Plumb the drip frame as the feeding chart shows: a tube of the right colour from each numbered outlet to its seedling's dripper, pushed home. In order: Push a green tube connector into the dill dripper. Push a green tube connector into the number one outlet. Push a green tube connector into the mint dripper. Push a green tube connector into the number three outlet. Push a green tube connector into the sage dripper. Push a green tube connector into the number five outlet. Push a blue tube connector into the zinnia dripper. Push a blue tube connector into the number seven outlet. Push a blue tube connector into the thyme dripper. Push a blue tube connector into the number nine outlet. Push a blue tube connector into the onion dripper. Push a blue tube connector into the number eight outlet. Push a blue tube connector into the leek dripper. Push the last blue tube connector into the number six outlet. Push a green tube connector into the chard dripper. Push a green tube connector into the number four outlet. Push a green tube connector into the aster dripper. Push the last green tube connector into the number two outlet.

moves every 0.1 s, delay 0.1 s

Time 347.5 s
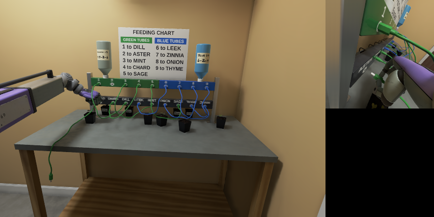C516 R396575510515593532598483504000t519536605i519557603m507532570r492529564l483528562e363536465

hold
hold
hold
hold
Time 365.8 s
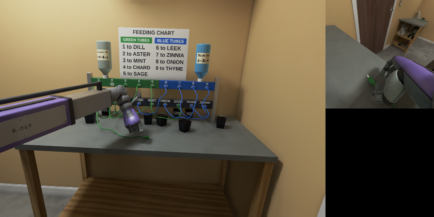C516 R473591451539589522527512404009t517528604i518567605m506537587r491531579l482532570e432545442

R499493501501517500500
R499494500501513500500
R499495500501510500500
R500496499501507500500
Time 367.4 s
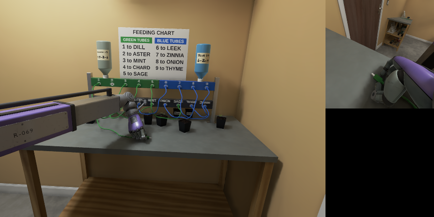C516 R478601452543590512512507401009t517528604i518567605m506537587r491531579l482532570e439554451

hold
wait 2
Rt500504500i500497501
Rt500505500i500496500
R500501500
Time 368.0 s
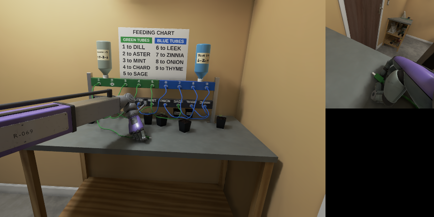C516 R478602452543590512513507401008t517528604i518566604m506537587r491531579l482532570e439556451

Rt500503499i500495499
Rt500502500i500496500
Rt501500500i500500501
Rt501505497i501494497m500499498r500500497l501500499
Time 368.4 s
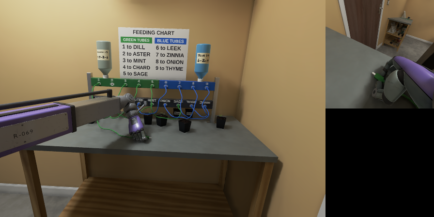C516 R478602452543590512513507401001t517533604i519561604m506537587r491531579l482532570e439556451

Rt502514492i503487492m500498496r500499496l501499497
Rt502519488i504482487m500498496r500499496l502499496
Rt502513493i503487491m500498496r500499496l502499496
Rt501511495i502489493m500498496r500499496l502500496
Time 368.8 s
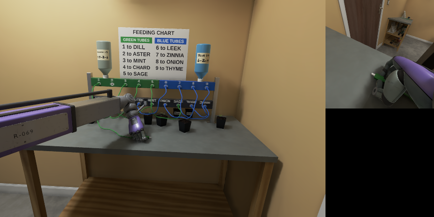C516 R478603452543590512513507401000t518535602i519558603m506535584r491531576l482531567e439556451

Rt501509497i502491496m500498496r500499496l501499496
Rm500499496r500499496l501499496
Ri497490494m500499496r500499496l501499496
Rt501509495m500499496r500499496
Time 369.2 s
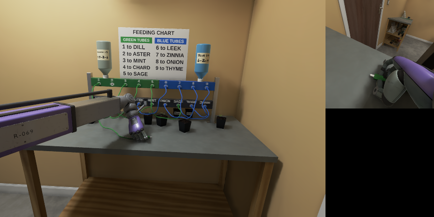C516 R478603452543590512513507401000t517536603i522559604m506533579r491529572l483530562e439556451

Rm500499496r500499496
Rt502511494i503487492m500499496r500499496l500501499
Rt502513492i503485490m500500496r500500496l500501499
Rt502516490i504483488r500500496l500501499
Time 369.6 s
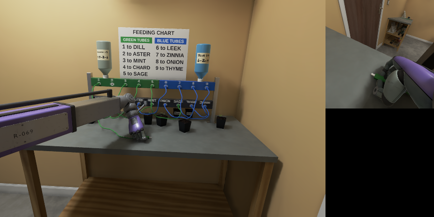C516 R478602452543590512513507401000t517536603i519559604m507532574r492528568l484530559e439556451

Rt502518488i504481486m500500497l500501499
Rt502514492i503485490m500500497r500500497l500501499
Rt502510495i502489493r500500496l500500498
Rt502509495i502490494l501500500
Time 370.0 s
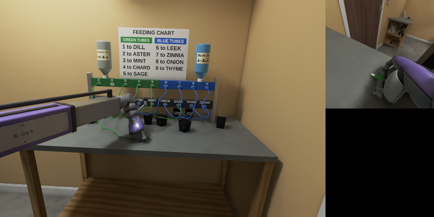C516 R478602452543590512513507401000t517536603i519559604m507532571r492528565l483531557e439556451

Rt502511494i503488492
Ri502488493
Rt501509495i502489494r500501499
Rt501511494i502487493
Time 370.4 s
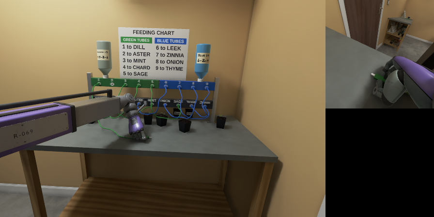C516 R478602452543590512513507401000t518536603i519559604m507532569r492528563l483531555e439556451

Rt501509495i502489494
R501499499i500489493
hold
hold
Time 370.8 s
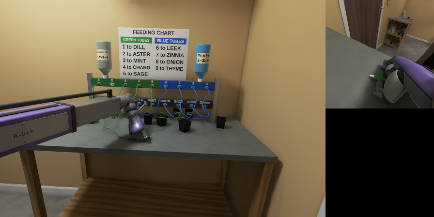C516 R478602452543590512513507401000t517536604i522559605m507532569r492529564l483531556e439556451

hold
hold
Rt502509495l501499506
hold
hold
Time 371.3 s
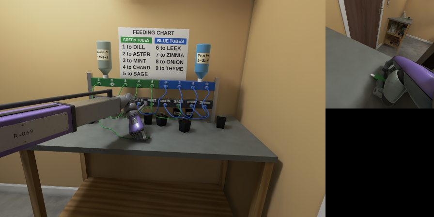C516 R478602452543590512513507401000t517536604i520559605m507532569r492529564l483531556e439556451

Rl501500505
Rl502500505
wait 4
R499492496502498500500
R498483494504496501500
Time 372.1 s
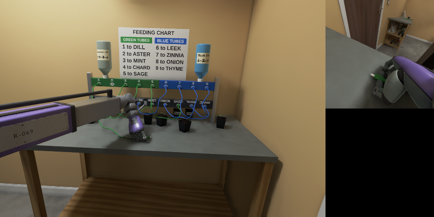C516 R478602452543590512513507401000t517536604i520559605m507532569r493529565l483529562e439556451

R493473492504491501500
R487466492502487501500
R480463494500484500500
R476463498498483499500
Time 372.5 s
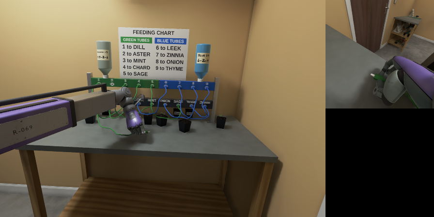C516 R475592450539590521524512404000t517536604i520559605m507532569r493529564l483529563e435546443

R473465501497482499500
R472467504496482499500
R470468509495482498500
R470468513495482497500
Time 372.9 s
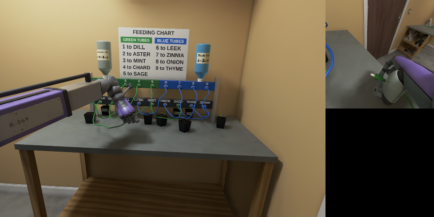C516 R464577450534590527549508413000t517536604i520559605m507532569r493529564l483529563e421534436

R469469519495482497500
R470471525495483497500
R470474530495483497500
R471476533495482497500
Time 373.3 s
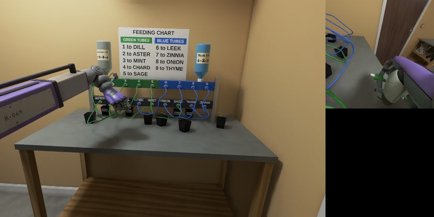C516 R450564458531591528570499429000t517536604i520559605m507532569r493529564l483529563e407525438

R472479535496482496500
R473480536497482496500
R474482535497482496500
R475482536497482496500
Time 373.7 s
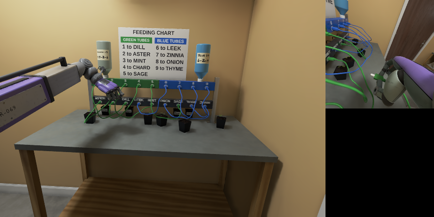C516 R437555473528591529586490450000t517536604i520559605m507532569r493529564l483529563e394519445

R475483538498482495500
R476484540498482495500
R477487543498482495500
R480489544499483495500
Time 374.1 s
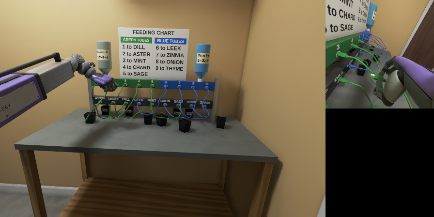C516 R426548490526591532595481475000t517536604i520559605m507532569r493529564l483529563e384515453

R485493540500487496500
R491496534501490497500
R497500524501494498500
R499501515
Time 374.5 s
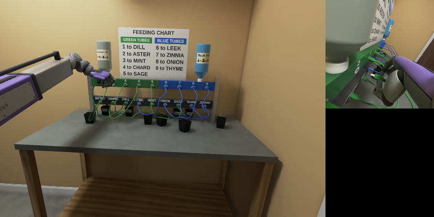C516 R418545507525590536597475494000t517536604i520559605m507532569r493529564l483529563e378514463

R501501507501499500500
R501500501
R501499498
hold
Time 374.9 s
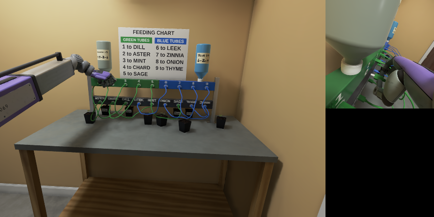C516 R418546512525590537597474496000t517536604i520559605m507532569r493529564l483529563e378515466

hold
hold
R501498498
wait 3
R501499499
R501499502501499500500
R501499504
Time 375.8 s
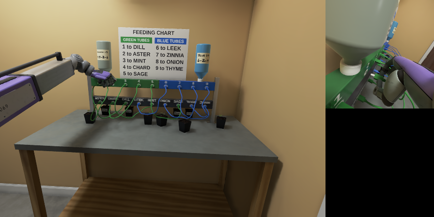C516 R418546511525589537597474496000t517536604i520559605m507532569r493529564l483529563e378515466

R501499504501499500500
R500498504
R500498504500499500500
R501499503
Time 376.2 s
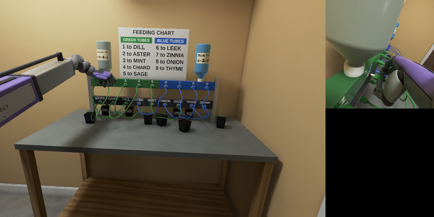C516 R418546514525589538597474497000t517536604i520559605m507532569r493529564l483529563e378515467

R501499502
R501499502
R501498503
R501499503
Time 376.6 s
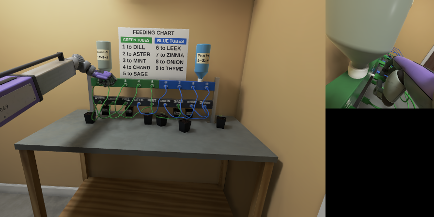C516 R418546516525589538597474498000t517536604i520559605m507532569r493529564l483529563e378515469

hold
hold
hold
hold
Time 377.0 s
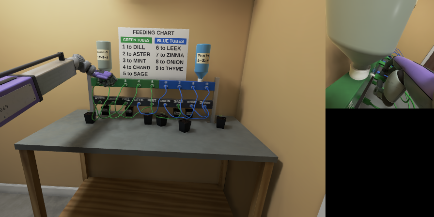C516 R418546516525589538597474498000t517536603i520559605m507532569r493529564l483529563e378515470

hold
R500499501
R499500501
R498500503
R498501505
R499501506
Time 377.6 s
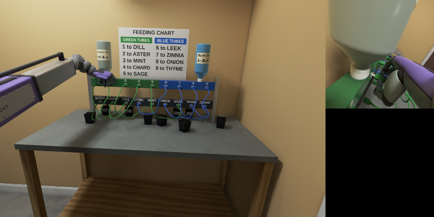C516 R417546517525589538597474498000t517536603i520559605m507532569r493529564l483529563e378515470

R499500507
R499501508
R499501509
R499502509
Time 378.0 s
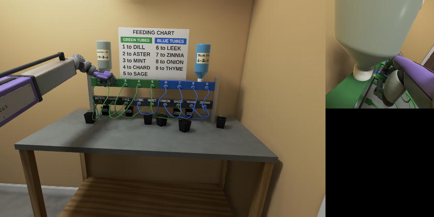C516 R417546518525589538597474497000t516537603i519560604m507532569r493529564l483529563e378515472

hold
R498501505
hold
hold
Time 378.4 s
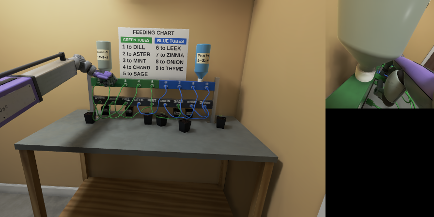C516 R418546519525589539597474497000t516537603i519560604m507532569r493529564l483529563e378515473

hold
hold
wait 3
R499500501t502504498i501494497l500500501
R501499497500500500500t500499500i500499500r500499500l499500500
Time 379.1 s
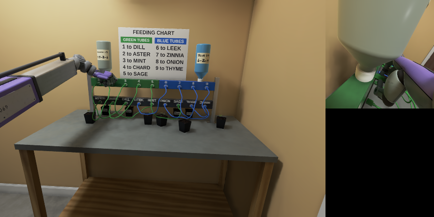C516 R418546519525589539597474497000t516537603i519560604m507532569r493529564l483529563e378515473

Ri500501500r501500500l501500500
R500498498r500501500l501500500
R500497498t500499500i500501500r500501500l501500500
R499495497t500498500r499500500
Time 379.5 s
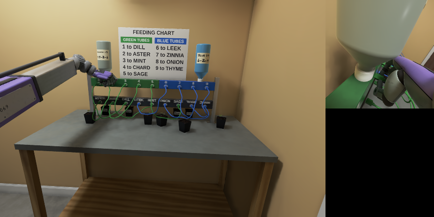C516 R417546518525589539597474497000t516535603i519562605m507532569r493529564l482529563e378515472

R498491495t499495501i499504500m500500501r499500501
R498489494t500493501i498506500m500501508r499500507l500501502
R499492495t501495500m500502513r499501506l500503505
Ri499502500m500503513r499500504
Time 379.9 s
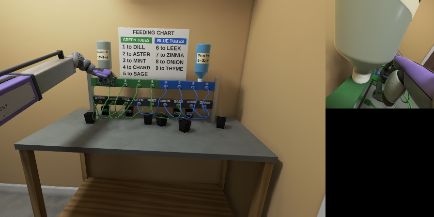C516 R417543517525589539597474497005t516530604i518567605m507532573r492529567l482529564e378512470

Rt501499500m500503509r499500506l501502504
Ri500499500r499500506
R500497498t500498500i500501500m500501503l501501502
R499489494500499500500t500494501i500505500m500501502r500501503l501501502
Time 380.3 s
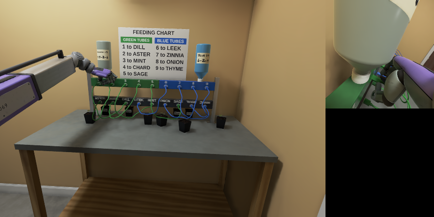C516 R417542517525589539597474497009t517528604i517568605m507535585r491530575l481531569e377512470

R499481488500498499500t499492502i499508500r500501502
R498474480499497499500t499490503i499510501r500501502l501501501
R496471472499494499500i499508501
R493474461499489498500i499505501
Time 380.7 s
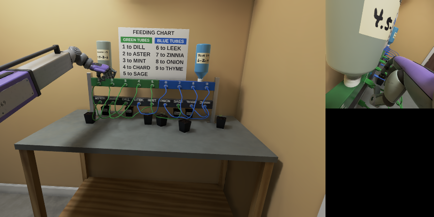C516 R416534511524589539596473501023t516519606i517577606m507536586r492531577l481532571e377506465

R491480453499485498500
R490481450499484498500
R491480453499484498500
R492480460499487498500
